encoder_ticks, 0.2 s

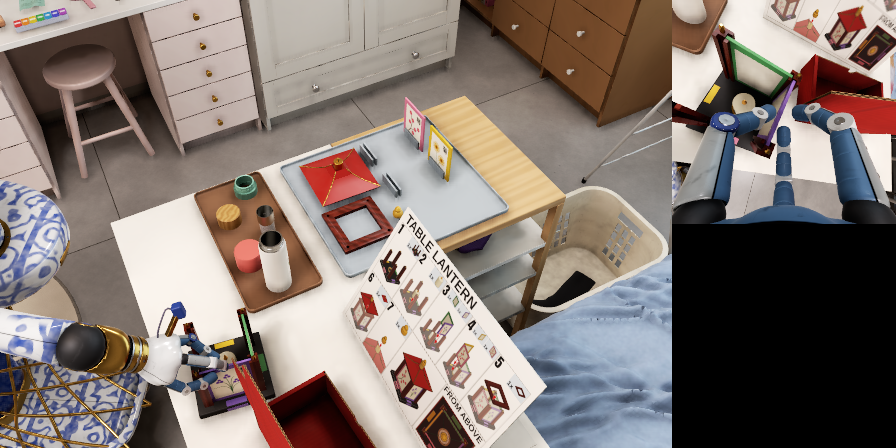R joints -100 -66 -116 93 -30 25 45, 641 -256 147, 66 27 -70, 36 -93 -2, 22, tips 0 -19 147, 16 10 146, -17 9 146. Torso joints 590. Base. Camera 936 -820 1195, -7 65 -75, 100 6 -4
906,1295,733,3106,1706,2328,2559,22,0,-19,147,16,10,146,-17,9,146,590,0,0,2048

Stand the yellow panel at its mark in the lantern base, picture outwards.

915,1346,770,3108,1713,2389,2544,26,0,-21,147,18,11,146,-19,11,146,590,0,0,2048
